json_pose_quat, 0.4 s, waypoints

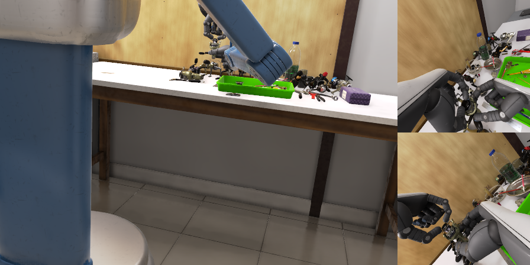R 901 -222 893, 51 85 -11, 85 -52 -9, 23, tips 21 43 176, 33 87 178, 9 87 177, -15 61 79, -31 59 72. L 916 -210 952, -13 -5 -99, -88 47 9, 0, tips 12 -50 155, 38 -78 157, 9 -63 106, -14 -58 95, -30 -56 85. Camera -987 -666 1040, 93 24 -28, 27 -96 8
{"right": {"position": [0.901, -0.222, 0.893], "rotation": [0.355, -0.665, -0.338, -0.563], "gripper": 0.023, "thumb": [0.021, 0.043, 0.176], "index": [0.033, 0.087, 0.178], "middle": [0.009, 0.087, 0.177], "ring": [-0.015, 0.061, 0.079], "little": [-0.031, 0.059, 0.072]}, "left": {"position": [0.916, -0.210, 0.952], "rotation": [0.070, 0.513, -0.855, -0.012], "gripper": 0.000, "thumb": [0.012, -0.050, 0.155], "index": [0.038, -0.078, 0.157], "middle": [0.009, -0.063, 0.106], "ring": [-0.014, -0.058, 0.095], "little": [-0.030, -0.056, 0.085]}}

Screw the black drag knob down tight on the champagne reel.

{"right": {"rotation": [0.354, -0.665, -0.338, -0.564], "gripper": 0.008, "thumb": [0.026, 0.077, 0.164], "index": [0.030, 0.066, 0.170], "middle": [0.008, 0.072, 0.170], "little": [-0.030, 0.059, 0.072]}, "left": {"position": [0.916, -0.210, 0.951], "gripper": 0.011, "thumb": [0.024, -0.042, 0.155], "index": [0.027, -0.086, 0.157], "middle": [0.008, -0.063, 0.106]}}
